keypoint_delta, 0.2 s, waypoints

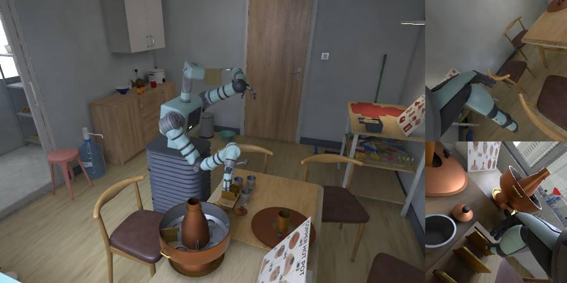R 73 800 1149, 0 100 0, -39 0 -92, 16, tips 12 25 104, 18 54 105, 4 54 105. L 261 531 1949, 0 100 0, -88 0 47, 81, tips 13 10 103, 18 -89 104, 3 -90 105. Base. Camera 1658, -1 42 91, 100 1 0

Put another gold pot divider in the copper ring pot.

R500515499502501505499501496t500500500 L500500500500500500500500500 B500500500
